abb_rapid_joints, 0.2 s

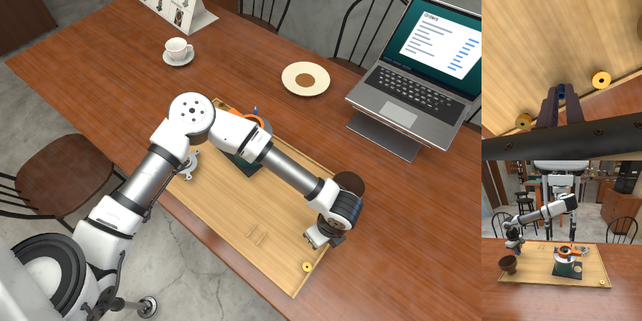R joints -15 101 106 101 82 72 -155, 666 -276 764, 0 0 -100, 95 -31 0, 12. Torso joints 556. Base. Camera 385 -250 1537, 38 34 -86, 64 -77 -2
MoveAbsJ [-15.4,100.8,106.4,101.5,82.1,71.9,-155.4], vmax, fine, tool0;
g_MoveTo 11.7;
Set_torso [556.1];
Set_base [0.0,0.0,0.0];

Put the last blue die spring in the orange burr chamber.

MoveAbsJ [-17.7,102.6,104.4,102.9,80.4,73.3,-151.4], vmax, fine, tool0;
g_MoveTo 0.0;
Set_base [-0.1,0.0,0.0];
